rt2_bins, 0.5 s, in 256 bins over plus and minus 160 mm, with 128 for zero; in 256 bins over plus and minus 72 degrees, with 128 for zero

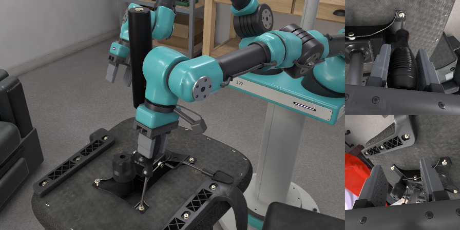R 713 -260 973, 48 -1 -88, -86 21 -47, 49. L 878 52 963, 24 -5 -97, 97 4 24, 34. Camera 1319 519 1450, -63 -57 -53, -67 74 0

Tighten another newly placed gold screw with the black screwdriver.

0 128 128 128 128 128 128 123 129 129 127 110 141 220 254
